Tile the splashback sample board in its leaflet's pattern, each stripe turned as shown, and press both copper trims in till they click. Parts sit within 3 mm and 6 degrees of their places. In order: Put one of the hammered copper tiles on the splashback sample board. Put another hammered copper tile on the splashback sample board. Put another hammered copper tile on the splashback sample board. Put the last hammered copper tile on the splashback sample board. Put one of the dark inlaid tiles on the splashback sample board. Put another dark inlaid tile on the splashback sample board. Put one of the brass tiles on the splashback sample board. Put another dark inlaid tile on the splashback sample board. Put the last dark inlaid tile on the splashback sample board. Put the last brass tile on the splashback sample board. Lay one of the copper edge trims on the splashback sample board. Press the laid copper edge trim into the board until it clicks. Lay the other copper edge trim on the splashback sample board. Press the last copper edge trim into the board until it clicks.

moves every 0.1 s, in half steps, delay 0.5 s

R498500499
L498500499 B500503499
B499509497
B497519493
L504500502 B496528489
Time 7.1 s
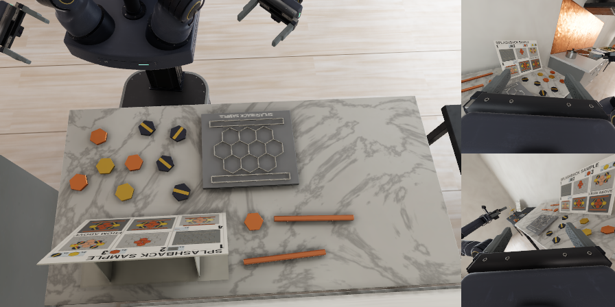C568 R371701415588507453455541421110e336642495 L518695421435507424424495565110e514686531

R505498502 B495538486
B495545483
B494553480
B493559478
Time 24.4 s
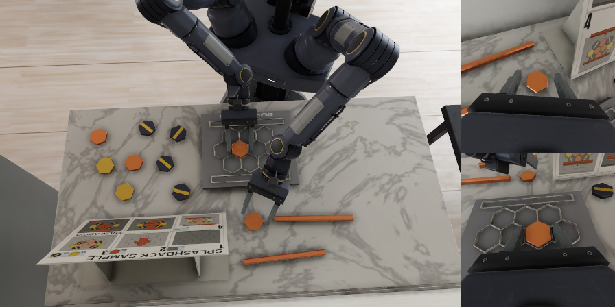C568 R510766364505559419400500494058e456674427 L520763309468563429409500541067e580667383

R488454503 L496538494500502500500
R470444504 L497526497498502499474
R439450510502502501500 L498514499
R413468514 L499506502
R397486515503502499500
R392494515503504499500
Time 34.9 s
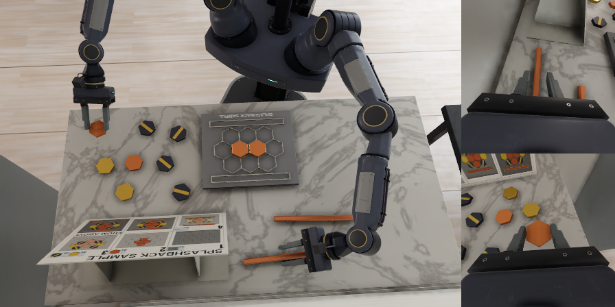C568 R400754376497564423400500504049e420676484 L538762282422562490487500599033e600715364

R611498501500498500500
R610500503500496500500
R608498502e539472461
R608498502500496500500e545472454
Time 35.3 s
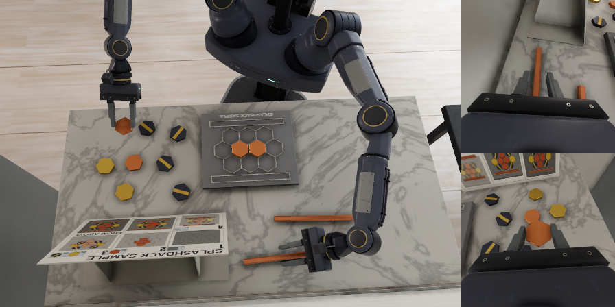C568 R423751376499564423400500501049e428666483 L538762282422562490487500599033e600715364

R611498501
R611498501500498500500
R608498502500496500500
R608500502
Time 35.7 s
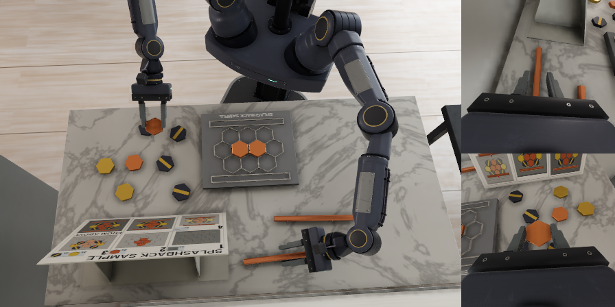C568 R443751376500564423400500500049e435659478 L538763282422562490487500599033e600715364

R608500502
R608498502500498500500
R608500502500496500500
R608504502
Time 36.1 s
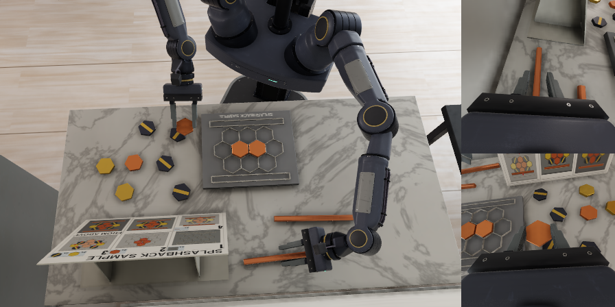C568 R470751376501564423400500498049e445654468 L538763282422562490487500599033e600715364

R604514503499496497500
R589528502
R565542503
R534548502
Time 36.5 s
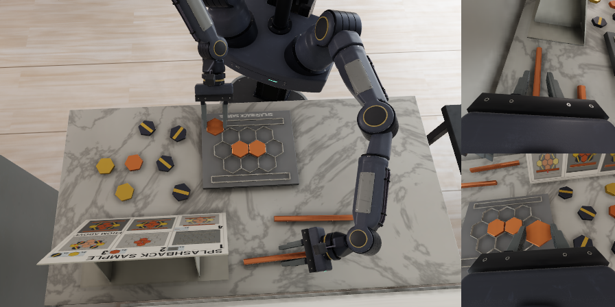C568 R493751376503564423400499496049e454653457 L538763282422562490487500599033e600715364

R514540504
R501518503500500500500
hold
hold
